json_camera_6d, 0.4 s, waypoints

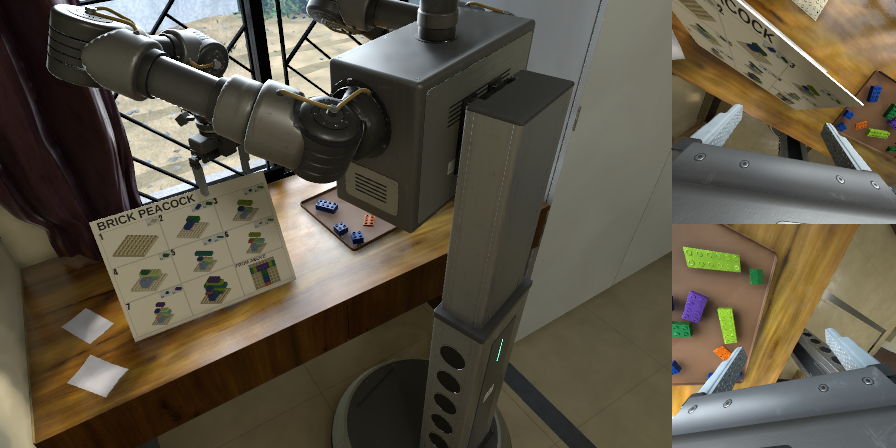R 256 -203 1365, 30 87 39, 87 -9 -49, 110. L -252 -105 1108, 5 78 63, 65 -50 57, 110. Base. Camera 924, -5 -78 -63
{"right": {"position": [0.256, -0.203, 1.365], "rotation": [0.391, -0.481, 0.785, 0.870, -0.085, -0.485], "gripper": 0.110}, "left": {"position": [-0.252, -0.105, 1.108], "rotation": [-0.757, -0.380, 0.531, 0.652, -0.500, 0.570], "gripper": 0.110}, "base": [0.000, 0.000, 0.000]}

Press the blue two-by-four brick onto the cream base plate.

{"right": {"position": [0.255, -0.203, 1.365], "rotation": [0.380, -0.483, 0.789, 0.875, -0.091, -0.476], "gripper": 0.110}, "left": {"position": [-0.251, -0.105, 1.109], "rotation": [-0.761, -0.373, 0.531, 0.646, -0.501, 0.576], "gripper": 0.110}, "base": [0.000, 0.000, -0.239]}
